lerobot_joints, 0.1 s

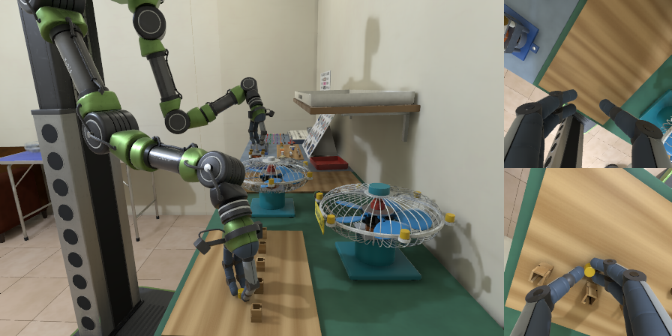R joints 17 20 66 -24 -52 -141, 609 -422 26, 0 0 -100, -68 74 0, 9, tips 0 -13 146, 12 12 147, -12 12 147. L joints 30 4 113 41 -104 116, 466 360 183, 0 0 -100, 65 -76 0, 32, tips 0 25 145, 12 -24 146, -12 -24 146. Torso joints 713. Base. Camera 764 -911 407, -24 94 -25, 97 24 -3
{"right_j1.pos": 17.3, "right_j2.pos": 19.8, "right_j3.pos": 65.7, "right_j4.pos": -24.0, "right_j5.pos": -51.9, "right_j6.pos": -140.7, "right_grip.pos": 7, "right_thumb_x.pos": 0.0, "right_thumb_y.pos": -13.5, "right_thumb_z.pos": 145.8, "right_index_x.pos": 11.5, "right_index_y.pos": 12.1, "right_index_z.pos": 147.4, "right_middle_x.pos": -11.5, "right_middle_y.pos": 12.2, "right_middle_z.pos": 146.6, "left_j1.pos": 29.8, "left_j2.pos": 4.5, "left_j3.pos": 112.9, "left_j4.pos": 40.7, "left_j5.pos": -104.0, "left_j6.pos": 115.9, "left_grip.pos": 26, "left_thumb_x.pos": 0.0, "left_thumb_y.pos": 25.4, "left_thumb_z.pos": 145.3, "left_index_x.pos": 11.5, "left_index_y.pos": -23.9, "left_index_z.pos": 146.1, "left_middle_x.pos": -11.5, "left_middle_y.pos": -24.1, "left_middle_z.pos": 146.3, "t1.pos": 712.6, "forward.pos": 0.0, "left.pos": 0.0, "turn_left.pos": 0.0}

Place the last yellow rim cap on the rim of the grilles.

{"right_j1.pos": 17.3, "right_j2.pos": 19.8, "right_j3.pos": 65.7, "right_j4.pos": -24.0, "right_j5.pos": -51.9, "right_j6.pos": -140.7, "right_grip.pos": 0, "right_thumb_x.pos": 0.0, "right_thumb_y.pos": -13.5, "right_thumb_z.pos": 144.8, "right_index_x.pos": 11.5, "right_index_y.pos": 11.1, "right_index_z.pos": 146.4, "right_middle_x.pos": -11.5, "right_middle_y.pos": 7.2, "right_middle_z.pos": 146.6, "left_j1.pos": 29.8, "left_j2.pos": 4.5, "left_j3.pos": 112.9, "left_j4.pos": 40.7, "left_j5.pos": -104.0, "left_j6.pos": 115.9, "left_grip.pos": 26, "left_thumb_x.pos": 0.0, "left_thumb_y.pos": 25.3, "left_thumb_z.pos": 145.3, "left_index_x.pos": 11.5, "left_index_y.pos": -24.0, "left_index_z.pos": 146.1, "left_middle_x.pos": -11.5, "left_middle_y.pos": -24.2, "left_middle_z.pos": 146.3, "t1.pos": 712.6, "forward.pos": -0.1, "left.pos": 0.0, "turn_left.pos": 0.0}
